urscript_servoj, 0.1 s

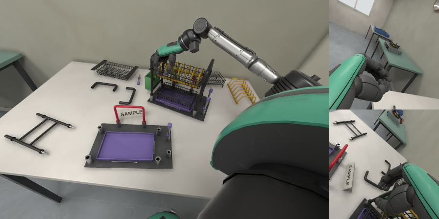R joints 33 75 -14 92 101 -65 -39, 522 -412 248, 14 5 -99, 75 65 14, 21, tips 15 29 125, 24 65 126, 7 65 125, -10 40 66, -21 39 59. L joints 4 -4 19 140 10 -59 58, 505 298 306, 82 -43 -37, -52 -83 -19, 0, tips 16 -45 121, 24 -54 125, 6 -52 124, -9 -40 58, -21 -37 54. Torso joints 258. Base. Head -40 40. Camera 112 -55 554, 51 -49 -70, -64 -77 7
servoj([0.5704, 1.3060, -0.2360, 1.5995, 1.7584, -1.1401, -0.6814]) # right
rq_move(198) # right
set_thumb([0.015, 0.029, 0.125]) # right
set_index([0.024, 0.065, 0.126]) # right
set_middle([0.007, 0.065, 0.125]) # right
set_ring([-0.010, 0.040, 0.066]) # right
set_little([-0.021, 0.039, 0.059]) # right
servoj([0.0739, -0.0670, 0.3229, 2.4501, 0.1790, -1.0251, 1.0046]) # left
rq_move(255) # left
set_thumb([0.016, -0.045, 0.121]) # left
set_index([0.024, -0.054, 0.125]) # left
set_middle([0.006, -0.052, 0.124]) # left
set_ring([-0.009, -0.040, 0.058]) # left
set_little([-0.021, -0.037, 0.054]) # left
set_torso([0.258])
set_base([0.000, 0.000, 0.0000])
set_head([-0.6995, 0.7001])

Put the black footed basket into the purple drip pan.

servoj([0.6056, 1.3160, -0.2391, 1.5410, 1.7081, -1.1031, -0.5572]) # right
set_index([0.024, 0.064, 0.126]) # right
servoj([0.0756, -0.0666, 0.3227, 2.4501, 0.1781, -1.0265, 1.0051]) # left
set_thumb([0.016, -0.048, 0.120]) # left
set_index([0.023, -0.053, 0.125]) # left
set_middle([0.005, -0.050, 0.123]) # left
set_ring([-0.010, -0.041, 0.058]) # left
set_little([-0.020, -0.037, 0.054]) # left
set_base([0.000, 0.000, 0.0003])
